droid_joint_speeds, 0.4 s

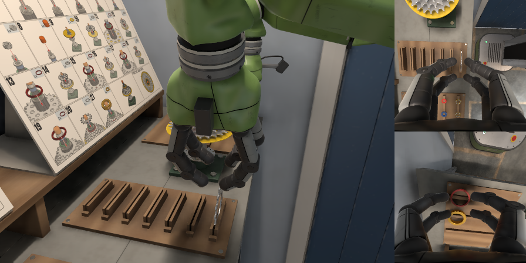R joints 12 -17 54 62 138 122 26, 461 -275 26, 0 0 -100, -17 98 0, 36, tips 18 -26 131, 18 26 131, -18 26 131, -18 -26 130. L joints -2 -28 75 55 65 -125 51, 454 94 97, 0 -35 -94, -100 0 0, 13, tips 19 15 147, 18 -15 147, -18 -14 146, -18 14 147. Torso joints 782. Base. Camera 397 435 300, 22 -89 -41, -97 -24 2

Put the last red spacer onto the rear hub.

[0.00, 0.00, 0.00, 0.00, 0.00, 0.00, 0.00, 0.72, 0.000, 0.000, 0.000, 0.000, 0.000, 0.000, 0.000, 0.000, 0.000, 0.000, 0.000, 0.000, 0.00, 0.01, -0.10, 0.01, -0.08, 0.12, -0.11, 0.89, 0.000, 0.000, 0.000, 0.000, 0.000, 0.000, 0.000, 0.000, 0.000, 0.000, 0.000, 0.000, 0.000, 0.000, 0.000, 0.000]
